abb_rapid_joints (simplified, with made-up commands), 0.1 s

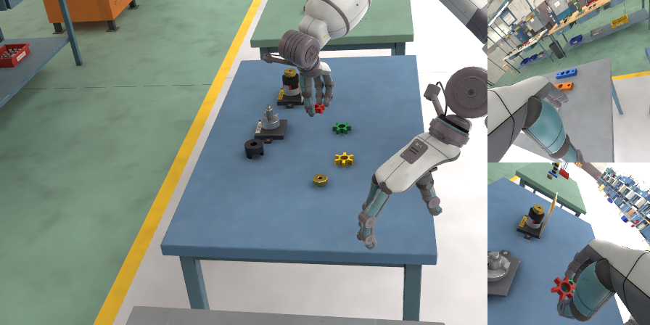R joints 17 130 5 106 -66 100 -18, 551 -565 978, -1 3 -100, -81 -59 -1, 46, tips 21 24 153, 29 91 155, 6 90 155. L joints 134 44 -66 103 70 -97 53, 782 166 1139, 0 0 -100, -100 0 0, 119, tips 22 14 152, 30 -130 154, 6 -130 154. Torso joints 283. Base. Camera 1308 886 1845, -28 -80 -54, -91 40 -11
T_ROB_R: MoveAbsJ [16.8,130.0,4.7,106.0,-65.8,99.8,-18.2], v10, fine, tool0;
T_ROB_R: g_MoveTo 46.5;
T_ROB_R: Set_thumb [21.3,23.6,153.2];
T_ROB_R: Set_index [29.4,90.8,155.0];
T_ROB_R: Set_middle [5.9,90.1,154.5];
T_ROB_L: MoveAbsJ [133.8,44.0,-66.3,103.0,70.4,-96.8,53.5], v10, fine, tool0;
T_ROB_L: g_MoveTo 119.0;
T_ROB_L: Set_thumb [21.5,13.6,151.9];
T_ROB_L: Set_index [29.9,-129.6,153.6];
T_ROB_L: Set_middle [5.8,-130.1,154.5];
Set_torso [283.1];
Set_base [0.0,0.0,0.0];

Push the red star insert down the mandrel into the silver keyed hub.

T_ROB_R: MoveAbsJ [14.2,130.3,5.0,99.3,-70.2,98.7,-27.1], v300, fine, tool0;
T_ROB_R: g_MoveTo 44.4;
T_ROB_R: Set_thumb [21.4,24.8,153.2];
T_ROB_R: Set_index [29.4,89.8,154.9];
T_ROB_R: Set_middle [5.9,90.0,154.6];
T_ROB_L: MoveAbsJ [133.9,44.0,-66.3,103.0,70.4,-96.9,53.5], v20, fine, tool0;
Set_base [0.0,0.1,0.0];
